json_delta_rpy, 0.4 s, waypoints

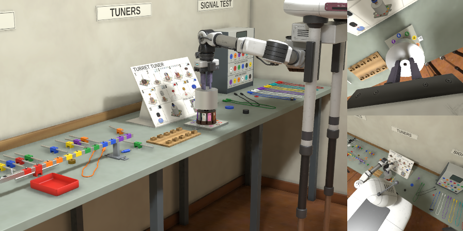R 548 304 182, 0 0 -100, -26 -97 0, 24. Base. Camera -793 2336 659, 58 -78 -24, -80 -60 -1

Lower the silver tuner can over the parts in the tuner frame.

{"arm": {"position": {"x": 0.0, "y": 0.0, "z": -20.0}, "rotation": {"roll": 0.2, "pitch": 0.1, "yaw": -0.7}, "grip": 0.12}, "base": {"forward": 0.0, "left": -0.5, "turn_left": 0.0}}
